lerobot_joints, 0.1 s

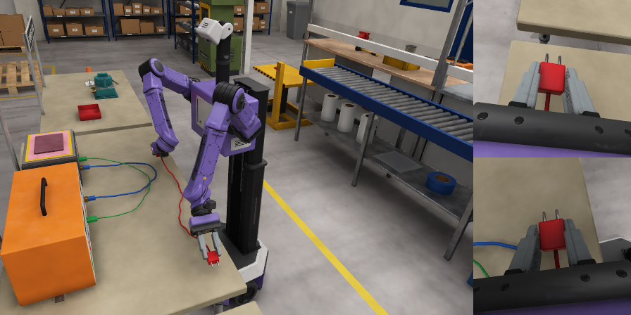R joints 126 -9 51 106 -13 -117 41, 329 -96 63, -9 -78 -62, -99 11 0, 34. L joints 145 23 -22 115 50 54 137, 432 606 64, 17 82 -54, 98 -21 0, 34. Torso joints 716. Base. Camera 829 1308 871, -48 -72 -49, -84 53 5
{"right_j1.pos": 126.2, "right_j2.pos": -9.4, "right_j3.pos": 50.7, "right_j4.pos": 106.2, "right_j5.pos": -13.5, "right_j6.pos": -116.7, "right_j7.pos": 40.9, "right_grip.pos": 36, "left_j1.pos": 144.5, "left_j2.pos": 22.6, "left_j3.pos": -22.2, "left_j4.pos": 114.8, "left_j5.pos": 49.6, "left_j6.pos": 54.1, "left_j7.pos": 137.1, "left_grip.pos": 36, "t1.pos": 716.3, "forward.pos": 0.0, "left.pos": 0.0, "turn_left.pos": 0.0}

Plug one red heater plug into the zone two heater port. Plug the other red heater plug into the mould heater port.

{"right_j1.pos": 127.6, "right_j2.pos": -2.9, "right_j3.pos": 52.1, "right_j4.pos": 111.3, "right_j5.pos": -23.0, "right_j6.pos": -119.7, "right_j7.pos": 35.1, "right_grip.pos": 25, "left_j1.pos": 149.2, "left_j2.pos": 18.4, "left_j3.pos": -18.8, "left_j4.pos": 121.7, "left_j5.pos": 43.6, "left_j6.pos": 53.3, "left_j7.pos": 138.8, "left_grip.pos": 25, "t1.pos": 715.8, "forward.pos": -0.2, "left.pos": 0.0, "turn_left.pos": 0.0}
